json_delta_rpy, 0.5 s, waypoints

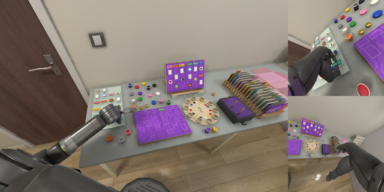R 364 -319 583, 0 0 -100, 100 0 0, 96, tips 15 -12 123, 21 106 124, 4 106 125, -13 107 122, -28 104 102. L 385 307 31, -2 -1 -100, -85 -53 2, 4, tips 17 -32 107, 19 -60 108, 7 -43 69, -10 -41 61, -21 -40 55. Base. Head 20 46. Camera 73 28 643, 64 24 -72, 35 -94 -1

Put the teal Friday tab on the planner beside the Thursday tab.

{"right": {"position": {"x": 0.7, "y": -0.6, "z": -0.3}}, "left": {"position": {"x": 106.2, "y": -146.2, "z": 13.8}, "grip": 0.01, "thumb": {"thumb_x": 0.0, "thumb_y": -1.4, "thumb_z": -1.1}, "index": {"index_x": 0.5, "index_y": 3.2, "index_z": -1.7}, "middle": {"middle_x": 0.0, "middle_y": 0.0, "middle_z": 0.1}, "ring": {"ring_x": -0.1, "ring_y": 0.2, "ring_z": 0.1}, "little": {"little_x": -0.1, "little_y": 0.2, "little_z": 0.2}}, "base": {"forward": -0.2, "left": 0.2, "turn_left": 0.0}}
